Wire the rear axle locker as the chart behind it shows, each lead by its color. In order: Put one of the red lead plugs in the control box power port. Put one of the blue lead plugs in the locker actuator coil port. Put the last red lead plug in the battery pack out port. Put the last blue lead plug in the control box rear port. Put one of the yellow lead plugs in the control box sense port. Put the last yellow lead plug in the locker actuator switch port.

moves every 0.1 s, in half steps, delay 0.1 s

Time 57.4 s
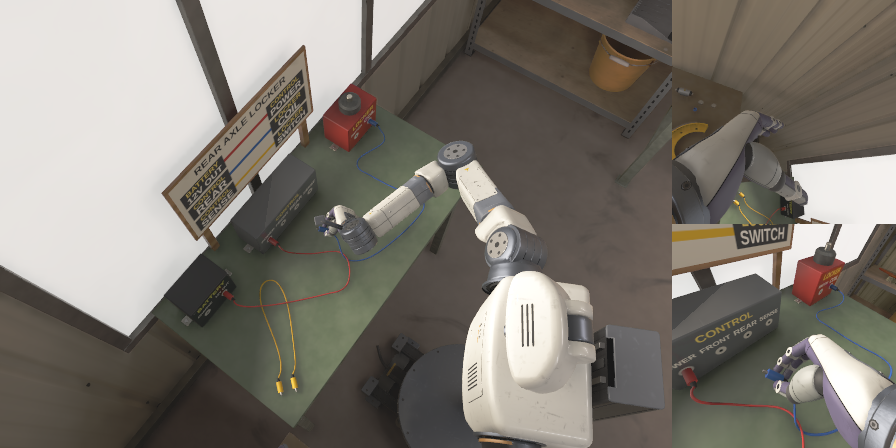C566 R481859406453588491519520596007t514535625i525558626m505557626r490543556l478542551e570809428 L465724244431529566555461574096t515512623i521394624m504394625r487393622l472396602e522755171

R492520538466516505500e523478515
R487526532468514505500
R484526527472512504500
R487522518480508503500
R492514511488506502500
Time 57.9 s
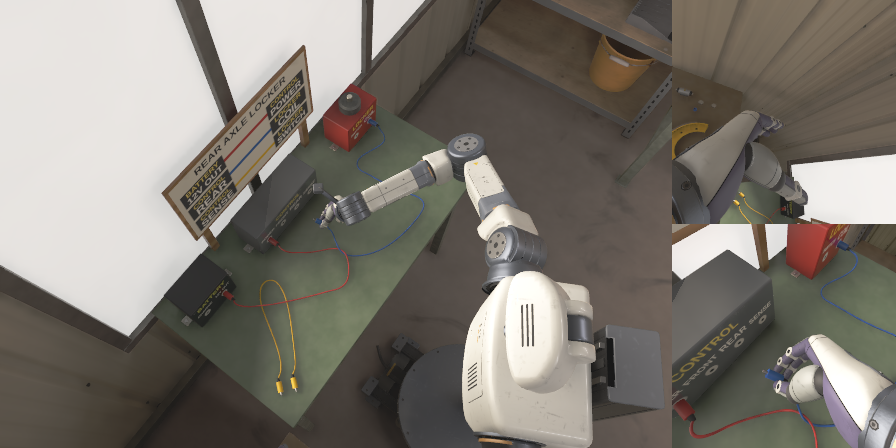C566 R478865413447581475528545585007t514535625i525558626m505557626r490543556l478542551e574807430 L464724244431529566555461574096t515512623i521394624m504394625r487393622l472396602e522755171

hold
hold
hold
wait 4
R489500508493506491500
R476500516487514482500
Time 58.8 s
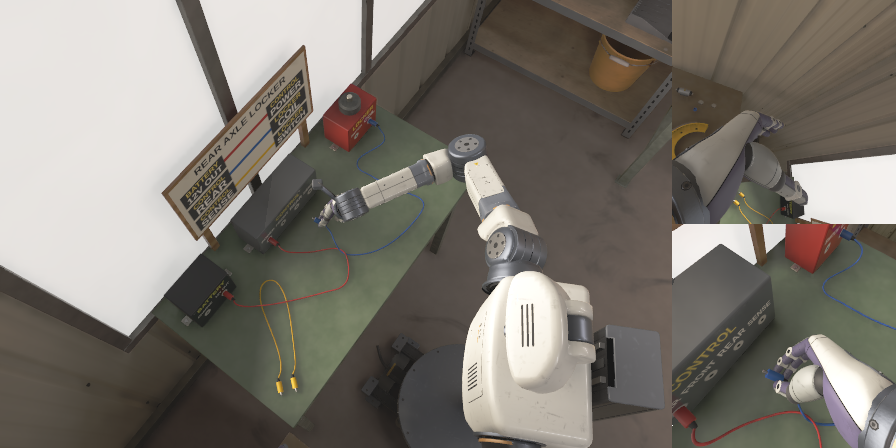C566 R477866414448581474532547582007t514535625i525558626m505557626r490543556l478542551e573807429 L465724244431529566555461574096t515512623i521394624m504394625r487393622l472396602e522755171

R465500522482520476500
R458500527482522474500
R458498529480522475500
R464498526482520476500
R474498518487514484500
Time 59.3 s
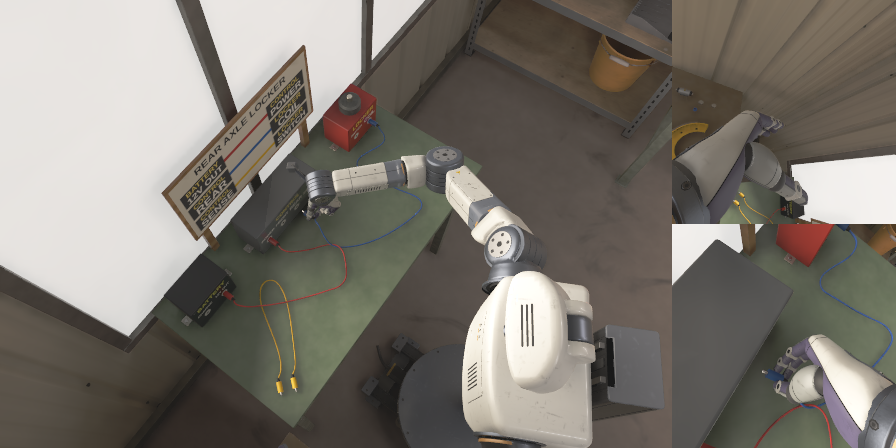C566 R468865421461586468556550566007t514535625i525558626m505557626r490543556l478542551e555811422 L464725244431529566555461574096t515512623i521394624m504394625r487393622l472396602e522755171

R483500511
R489500508
R491498507502500502500
R489498506
R485498506502500502500
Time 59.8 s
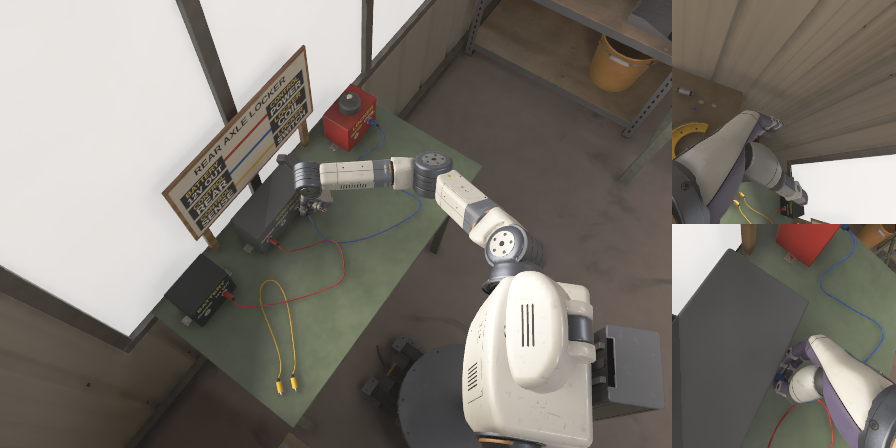C566 R465865423462587467559550563007t514535625i525558626m505557626r490543556l478542551e550811420 L465724244431529566555461574096t515512623i521394624m504394625r487393622l472396602e522755171

R481496507
R479494509503502504500
R475494510
R473494510503502506500
R473494510
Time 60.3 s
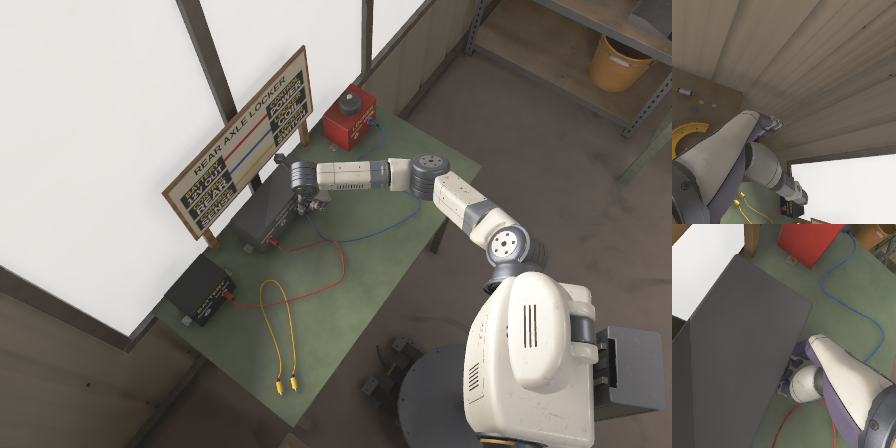C566 R463865424462587469560549563007t512537625i525560626m505558626r490543556l478542551e548811419 L465724244431528566555461574096t515512623i521394624m504394625r487393622l472396602e522755171

hold
hold
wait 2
R490498504501498504500
R498500500498498502500
R502502498
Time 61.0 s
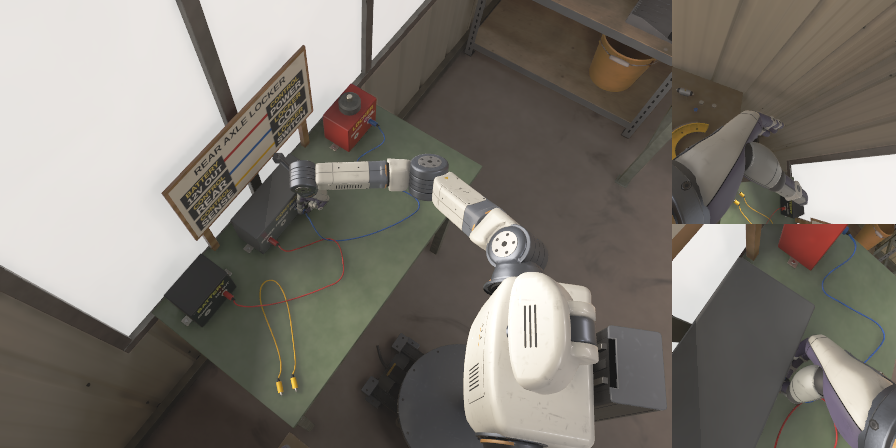C566 R463865424462587468560549564007t512537625i525560626m505559626r490543556l478542551e548811419 L465724244431528566555461574096t515512623i521394624m504394625r487393622l472396602e522755171

R506502497498498500500t503516495i498490497m501492496
R505502495t500506498i499497499m500497499
R505502495t499499500i500501500m499501500
Rt499497500i499504500m499504500
R504502497t499496500i500505500m499506500
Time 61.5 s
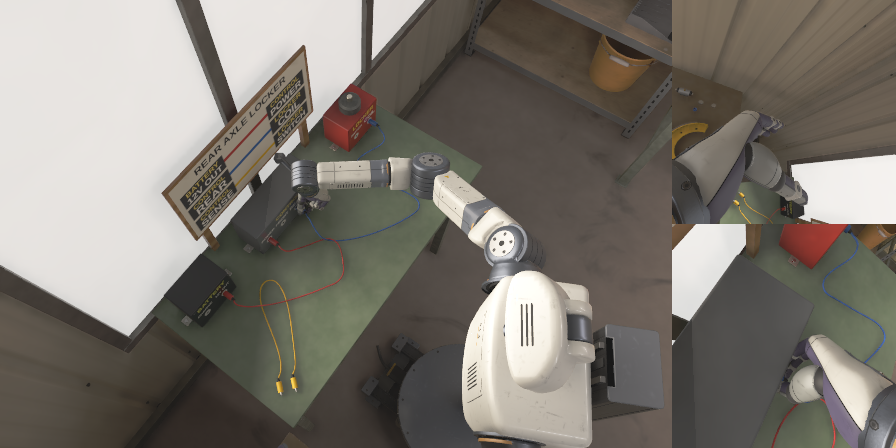C566 R464865424462587467559550563010t514535625i525561626m505559626r490543556l478542551e550811420 L464725245431529566555461574096t515512623i521394624m504394625r487393622l472396602e522755171

Rt500490499i499509499m500509499r500498504l501499504
Rt501492499i499505499m501506499r500499504l500499503
Rt502495499r500498507l501498505
R502498500t501499500i500499500m501500500r500499504l500499503
R512486500i500499500r500501503l500500503
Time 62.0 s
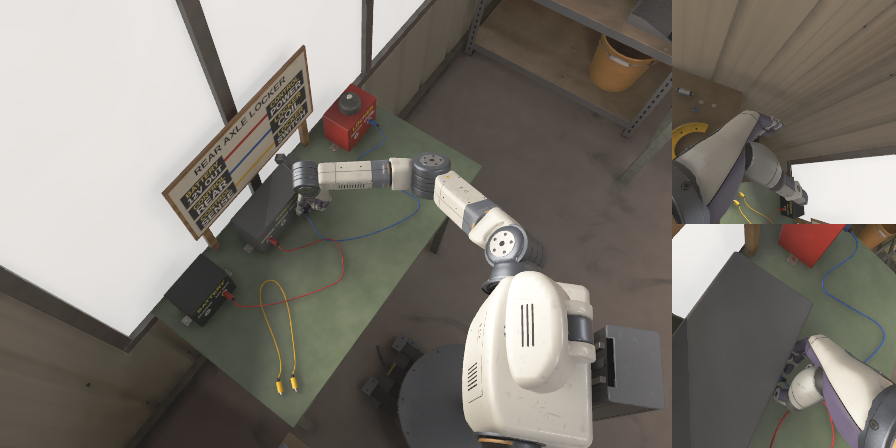C566 R464865424462587467559550564027t514526624i524568625m505568625r490541562l478539555e550811420 L464725244431529566555461574096t515512623i521394624m504394625r487393622l472396602e522755171

R524472498r500500502l500500503e525484520
R532460483509494503500t501501500r500500502l501500502
R531458467519486503500
R517470453527482504500r500499501l501500501
R502486449529480506500r500499501
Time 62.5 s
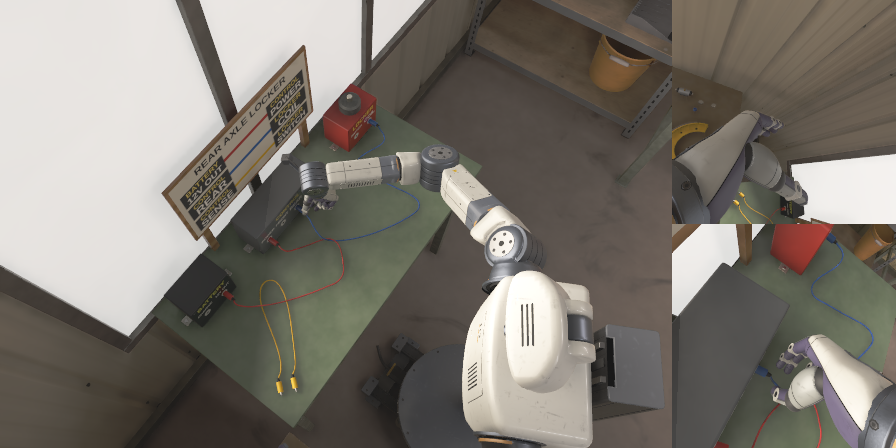C566 R470857419463589473554545571026t515526624i524567625m506567625r490541565l478539559e556808424 L465724245431529566555461574096t515512623i521394624m504394625r487393622l472396602e522755171

R491496445531478507500
R492496447531476507500r500500501
R492496447531478507500
R493496444531478505500
R493498440531476505500
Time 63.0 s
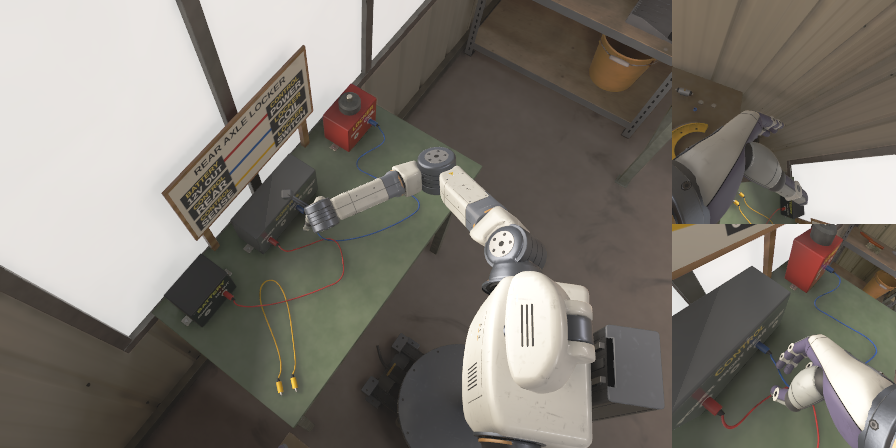C566 R469856406461592491536524590026t515526624i524567625m506567625r490540566l479539559e552811421 L465724245431529566555461574096t515512623i521394624m504394625r487393622l472396602e522755171

R493498440529474506500
R493500440527474506500e477508483
R492500438525472506500e475506484
R490500437525470506500e475506482
R492500434523468505500
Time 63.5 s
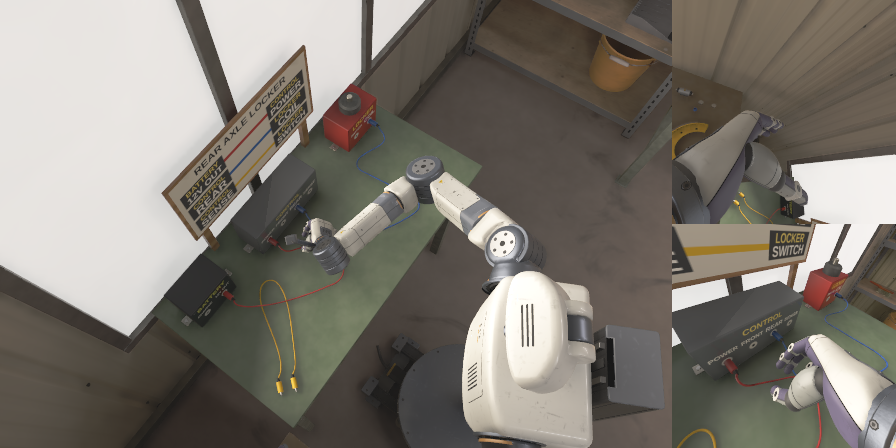C566 R466855391457590504512501599026t515526624i524567625m506567625r490540566l479539559e546814416 L465725244431529566555461574096t515512623i521394624m504394625r487393622l472396602e521755171

R492498434521468503500
R492502432519466503500
R489502431516464502500
R490502433514464500500e477500483
R489502431514464500500e477498485
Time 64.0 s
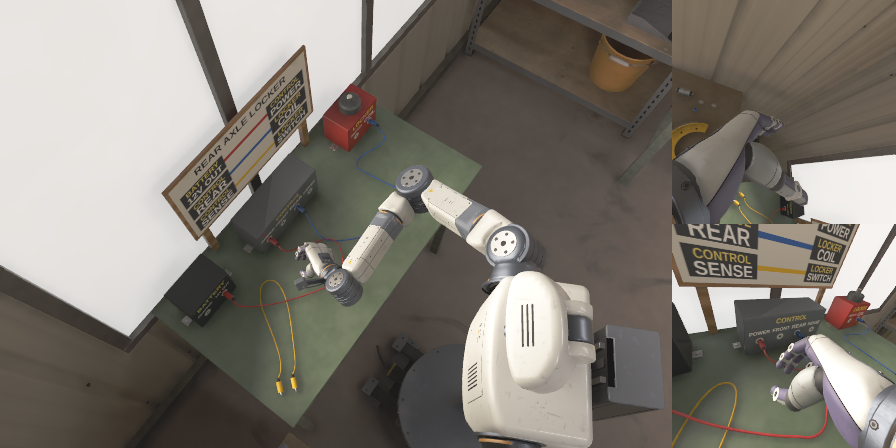C566 R464855373453588506482483597026t515526624i524567625m506567625r490540566l479539559e540815411 L465724244431529566555461574096t515512623i521394624m504394625r487393622l472396602e522755171

R492502432512464500500e477498483
R491504431512462500500e479498483
R490504433512462500500e479498483
R489504429512462500500e479498483
R489504431510462498500e479496483
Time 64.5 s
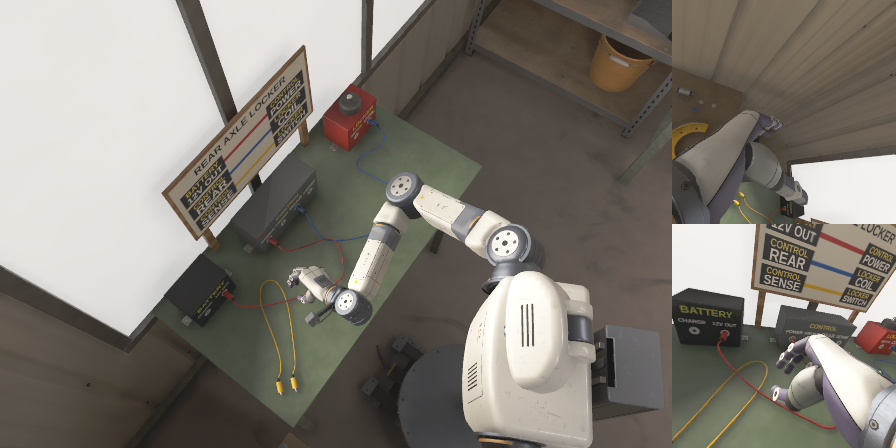C566 R461856355452588501451473583026t515526624i524567625m506567625r490540566l479539559e534815407 L465725244431529566555461574096t515512623i521394624m504394625r487393622l472396602e522755171

R489504429510462496500e479496483
R490506433510462496500e481496485
R490506433510462496500e479492483
R488506435509462495500e477490483
R488508433507462493500e477488483
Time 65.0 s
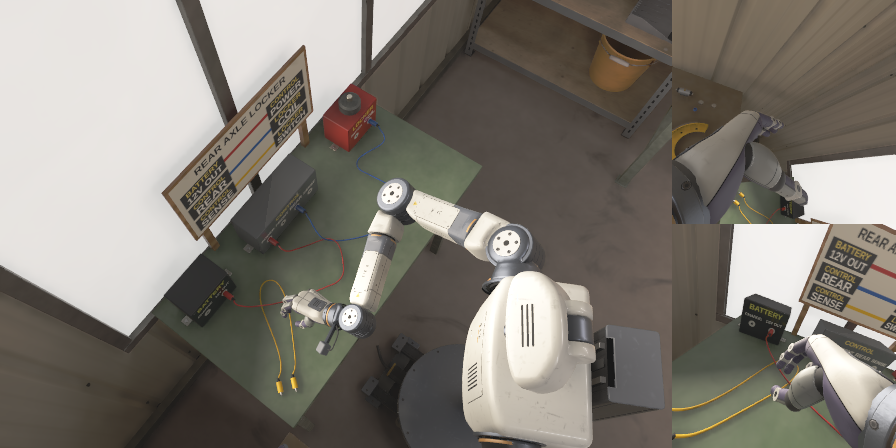C566 R458858337456589493426468559026t515526624i524567625m506567625r490540566l479539559e528813402 L465724244431529566555461574096t515512623i521394624m504394625r487393622l472396602e522755171

R488508435507462491500e475486482
R490508437508464489500
R488508437508464487500
R488508437508464487500
R489506439508464487500e470476474
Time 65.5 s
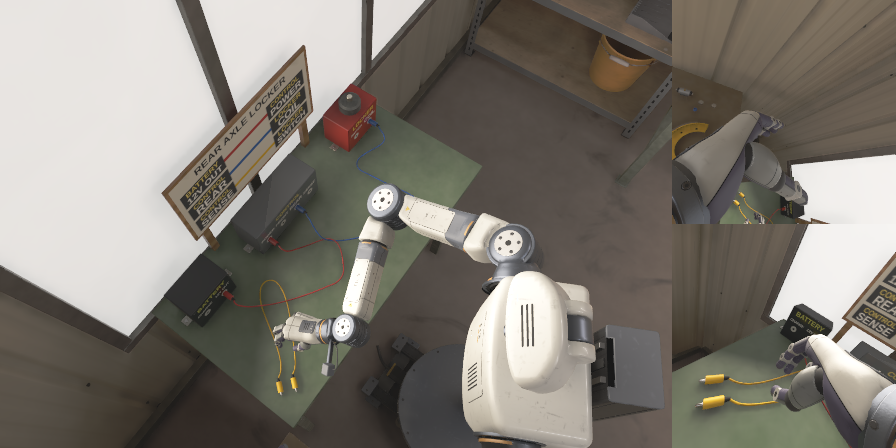C566 R455860320468594487408473529026t515526624i524567625m506567625r490540566l479539559e522810396 L465724244431529566555461574096t515512623i521394624m504394625r487393622l472396602e522755171

R489508439508464485500
R487508441508466485500
R487514445508466485500
R486518452507466483500
R487522466507466483500
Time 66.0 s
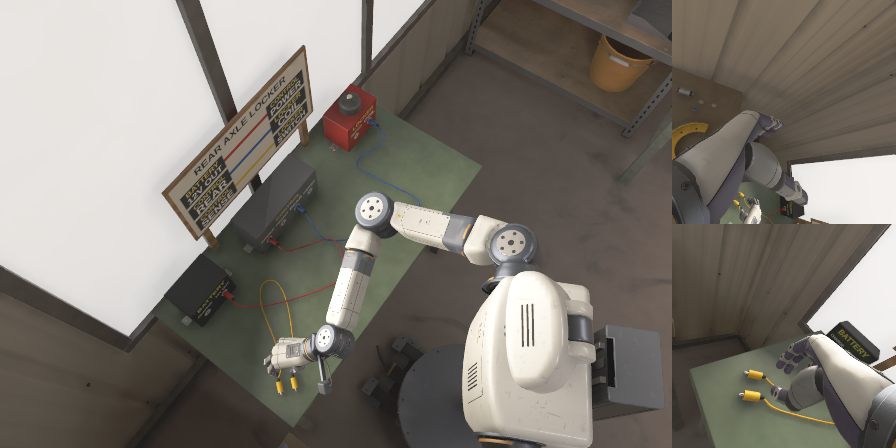C566 R453863305486598487401485496026t515526624i524567625m506567625r490540566l479539559e514804388 L465725244431529566555461574096t515512623i521394624m504394625r487393622l472396602e522755171

R489528479508470485500e481476481
R491526491504478489500
R493518495503484491500
R496510501
hold
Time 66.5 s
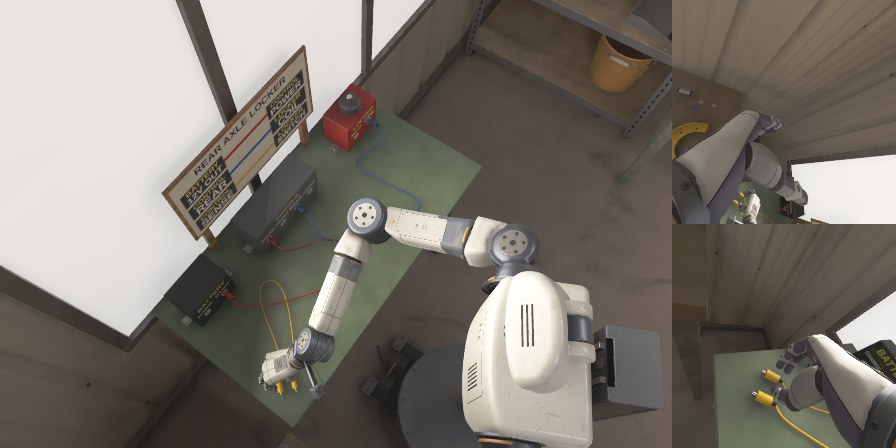C566 R451869301500600490403497475026t515526624i524567625m506567625r490540566l479539559e511801384 L464725244431529566555461574096t515512623i521394624m504394625r487393622l472396602e522755171

hold
R500500500
hold
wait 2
R492512501t500502500i500499500m500499500
R482522503t500508498i499496499m500496498r500500499l500500499
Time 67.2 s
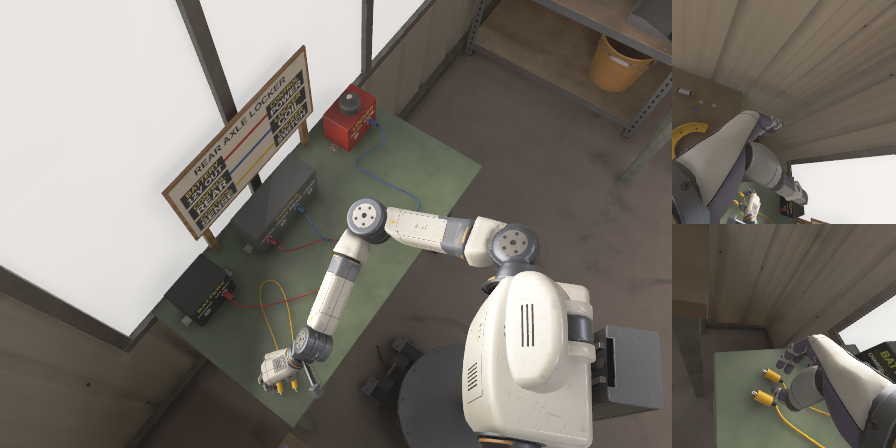C566 R450870301500600490403497475025t515527624i524567625m506567625r490540566l479539559e511801384 L465724244431529566555461574096t515512623i521394624m504394625r487393622l472396602e522755171

R484528502t500503500i500498500m500498500r500500499l500499500
R492526501t500507498i500496499m500496499r500500498l500500498
R498522500t500501501i500497500m500497501r500500501l500500501
R500516500t500501501i500497501m500496501
R500510500t500500502i500497501m501497501
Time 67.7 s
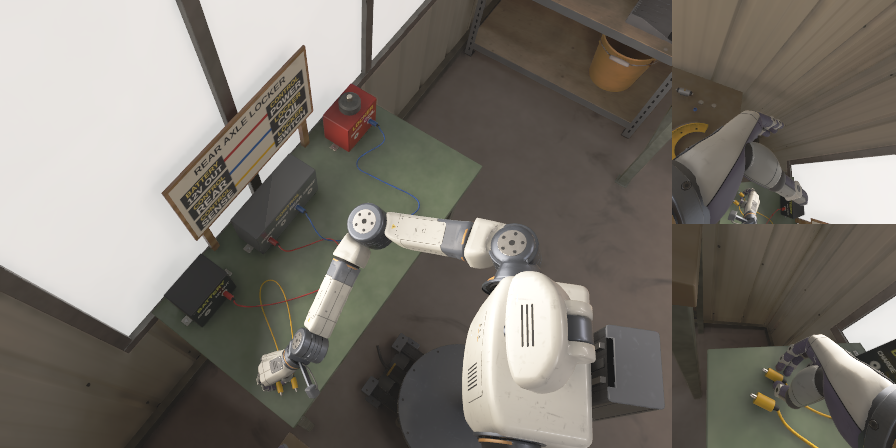C566 R448876301500600490403497475014t515533624i523562625m506562625r490540566l478539560e511804382 L465724244431529566555461574096t515512623i521394624m504394625r487393622l472396602e522755171

Rt500503500i500496500m501495500
Rt500505500i500494500m500495500
Rt500501500i500499500m500495500
Rt500504499i500498499m500499499
Rt501512496i499495498m500496498r500500498l501500498
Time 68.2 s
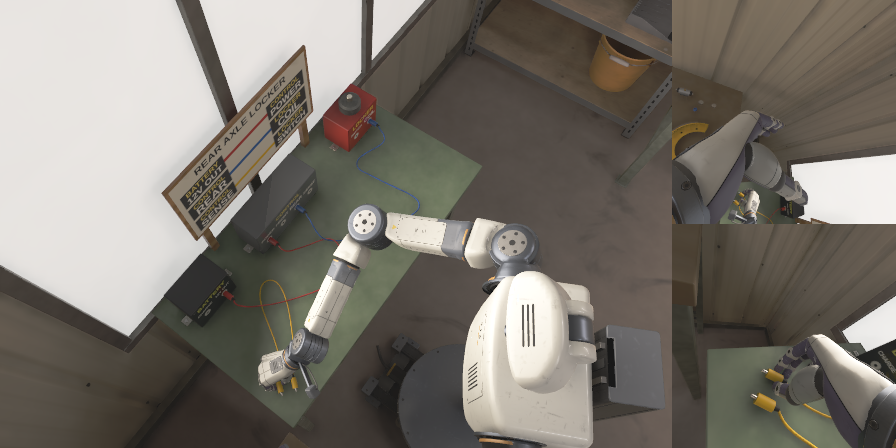C566 R448876301499600490403497475010t515533625i524559626m507557625r490540566l478539560e511804382 L465724244431529566555461574096t515512623i521394624m504394625r487393622l472396602e522755171

Rt502519494i498491497m499494497r500500497
Rt502520492i498490496m499492496r500500497l501500497
Rt502519493m499491496r500500497
R500506502r500500497l501500497
Rr500500497
